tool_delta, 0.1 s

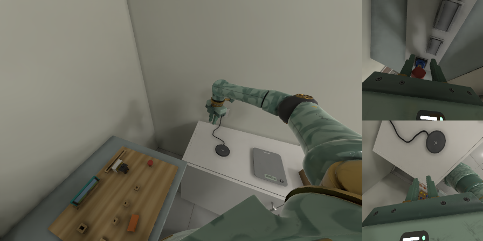R 186 477 529, -1 100 0, 49 1 -87, 20. L -628 601 -209, -14 96 -24, 99 14 -1, 40. Base. Camera 1527, 0 67 74, 100 0 0

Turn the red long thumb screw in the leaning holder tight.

R500500500 L497480492500500500499 B500500500
